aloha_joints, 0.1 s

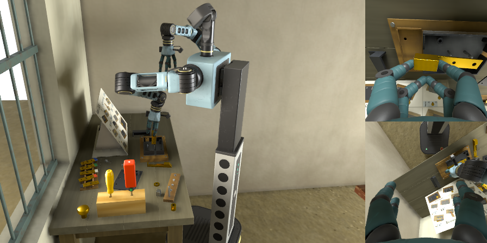R joints 123 47 -88 124 123 -98 -10, 325 -128 423, 0 0 -100, 0 100 0, 112, tips 19 -66 131, 19 66 131, -19 66 131, -19 -66 131. L joints 87 20 -119 118 -117 73 -133, 345 60 91, 18 11 -98, -52 86 0, 37, tips 19 26 130, 19 -27 131, -19 -5 129, -19 5 130. Torso joints 805. Base. Camera -387 1404 830, 34 -85 -40, -92 -38 2
[1.517, 0.349, -2.085, 2.053, -2.046, 1.282, -2.323, 0.33, 0.019, 0.026, 0.130, 0.019, -0.027, 0.131, -0.019, -0.005, 0.129, -0.019, 0.005, 0.130, 2.141, 0.822, -1.543, 2.165, 2.146, -1.712, -0.180, 1.00, 0.019, -0.066, 0.131, 0.019, 0.066, 0.131, -0.019, 0.066, 0.131, -0.019, -0.066, 0.131, 0.805, 0.000, 0.000, 0.000]

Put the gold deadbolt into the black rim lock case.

[1.507, 0.356, -2.087, 2.059, -2.062, 1.282, -2.282, 0.20, 0.019, -0.003, 0.118, 0.019, 0.019, 0.104, -0.019, 0.032, 0.099, -0.019, -0.032, 0.098, 2.141, 0.822, -1.543, 2.165, 2.146, -1.712, -0.180, 1.00, 0.019, -0.066, 0.131, 0.019, 0.066, 0.131, -0.019, 0.066, 0.131, -0.019, -0.066, 0.131, 0.805, 0.000, 0.000, 0.000]
